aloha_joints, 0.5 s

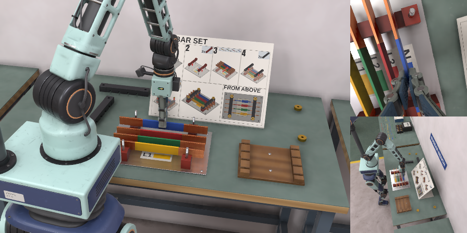R joints 25 31 7 123 -8 26 72, 409 -133 67, 0 0 -100, 100 10 0, 4. Torso joints 431. Base. Camera -726 -442 860, 81 19 -55, 25 -97 3
[0.435, 0.543, 0.115, 2.144, -0.141, 0.456, 1.261, 0.03, 0.431, 0.000, 0.000, 0.000]

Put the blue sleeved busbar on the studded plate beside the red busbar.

[0.419, 0.568, 0.105, 2.134, -0.147, 0.453, 1.273, 0.00, 0.431, 0.000, 0.000, 0.000]
